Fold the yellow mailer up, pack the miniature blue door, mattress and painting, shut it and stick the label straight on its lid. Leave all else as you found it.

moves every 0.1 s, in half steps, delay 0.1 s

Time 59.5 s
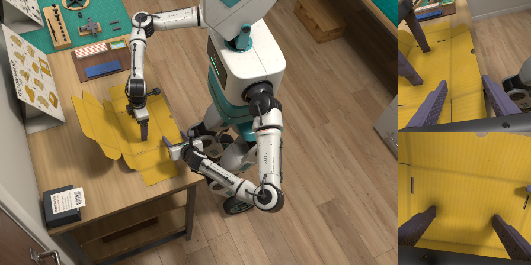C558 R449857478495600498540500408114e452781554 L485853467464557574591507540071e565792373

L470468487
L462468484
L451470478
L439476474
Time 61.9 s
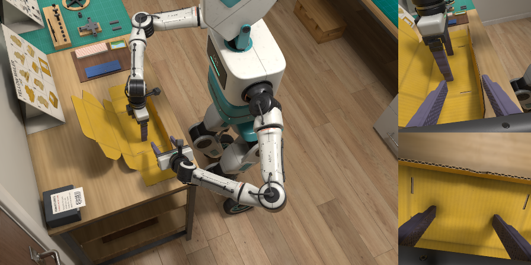C558 R449857478495600498540500408114e452781553 L475838451463554576591505540070e571786372

L575542447514502500460
L577558486514502500500
L574562520512502498500
L545538521
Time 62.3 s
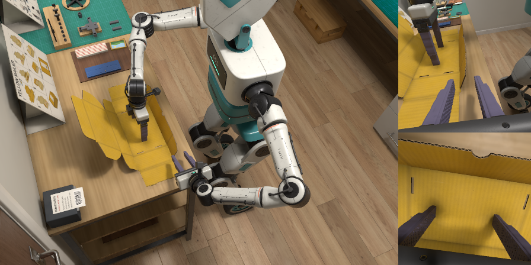C558 R449857478495600498540500408114e452781553 L493844439463546581591502541040e583778373

L513514506
hold
L498502500500500500500
L498500500
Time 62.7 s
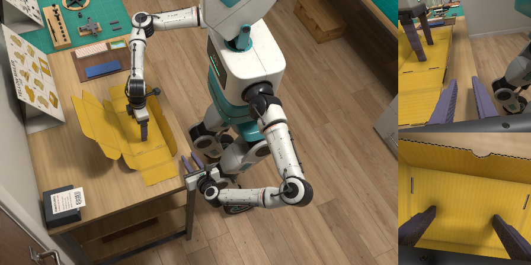C558 R449857478495600498540500408114e452781553 L501851443464542583592500540030e584778373

hold
L495502503
L480506533
L464508561500500500520
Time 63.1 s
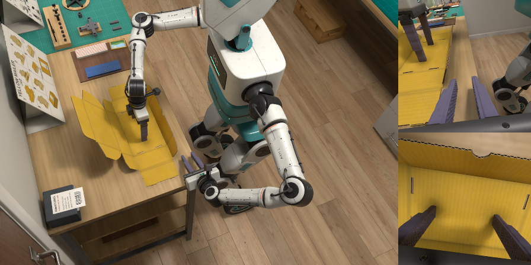C558 R449857478495600498540500408114e452781553 L501851443463542583592500540030e584778373

L451504539497500504500
L442500505497500508540
L441500503496500510500
L443498517494500511540e462524500
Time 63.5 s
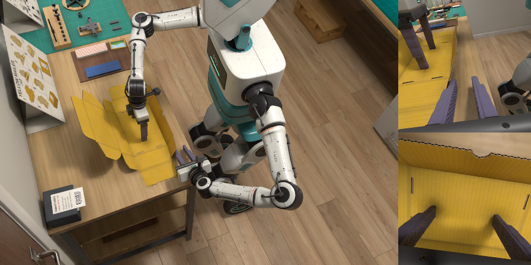C558 R449857478495600498540500408114e452781553 L491851451462542583592503540030e578787373

Re500504498 L446492534494500515531
L453488543494498515500
L465490553494498511500
L477492555497500508460
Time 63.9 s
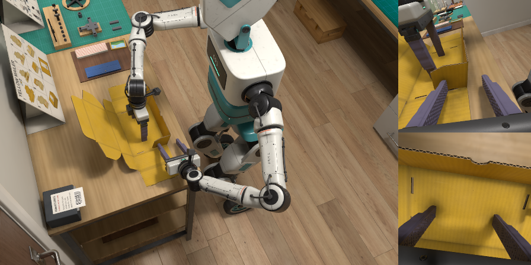C558 R449857478495600498540500408114e452780553 L480850458458542581591515540070e570792373

L488496537500500502460
L496500512500500500460
L498502500500500500460
L498502498500500500460
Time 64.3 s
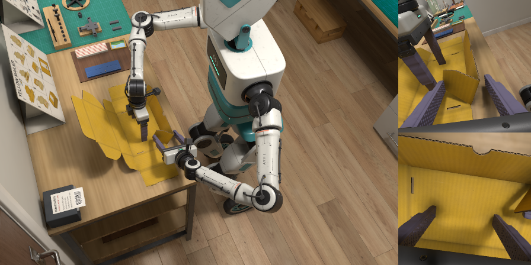C558 R449857478495600498540500408114e452780553 L476848466456542580590518539080e565794374

L498504498500500500460
L498504498500500498490
L498502500500500498490
L498502500500500500490
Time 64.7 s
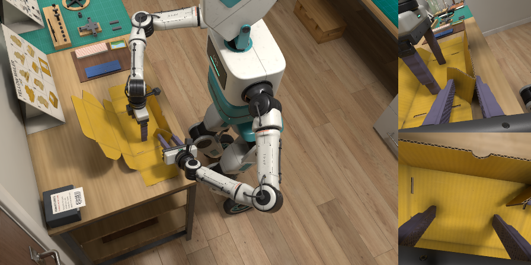C558 R449857478495600498540500408114e452780553 L477849465456542580590518540040e565794374

hold
L498502500500500500490
L498502500500502500490
L498502498500502498490
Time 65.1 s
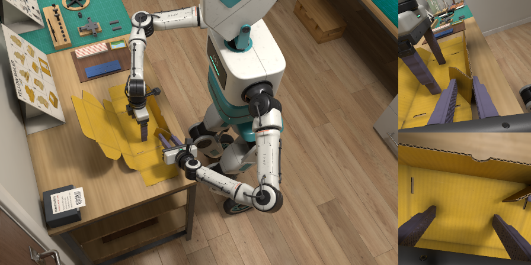C558 R449857478495600498540500408114e452780553 L477849466456542580590519540030e565794374

hold
L498502500500500500479
hold
L494500497
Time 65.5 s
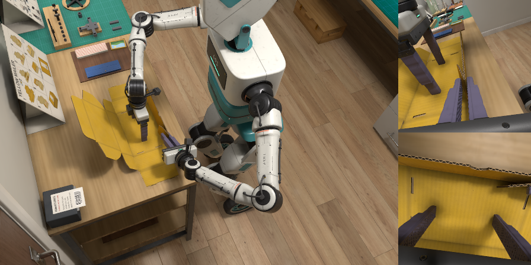C558 R449857478495600498540500408114e452780553 L477849466457542580590518539007e565794374

hold
L494500497500500500540
L494500497500500500540
L495498495500502502540
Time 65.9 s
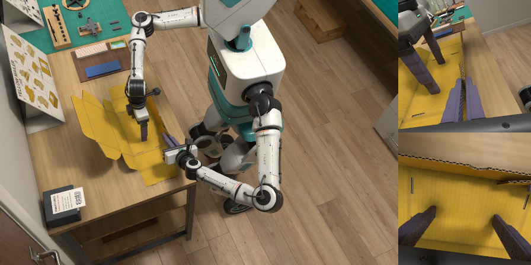C558 R449857478495600498540500408114e452780553 L477849466456542580590517540006e565794374

L500494488500502502540
L508492477500502498540
L517482458504500486529
L522476437510500477500
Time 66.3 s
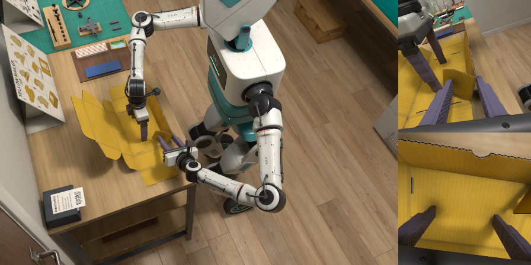C558 R449857478495600498540500408114e452780553 L478847462458542580590516539046e567793373

L511482419509494483500
L494494410503490492487
L474502409501488496500
L460508410502486498467
